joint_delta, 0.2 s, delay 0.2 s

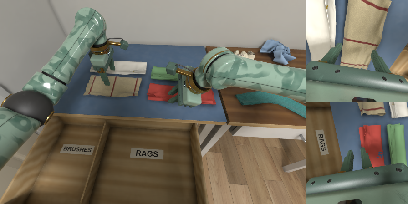R joints 88 41 -82 118 86 -77 8, 517 -66 861, 32 41 -85, 94 -4 33, 21. L joints 75 13 -37 64 95 -141 -13, 652 184 845, 5 -1 -100, -100 8 -5, 80. Torso joints 215. Base. Head 0 52. Camera 197 0 1240, 62 0 -79, 0 -100 0

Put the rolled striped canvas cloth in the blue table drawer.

R500500500500500500499500 L502465497393412593394500 B500500500 E500500
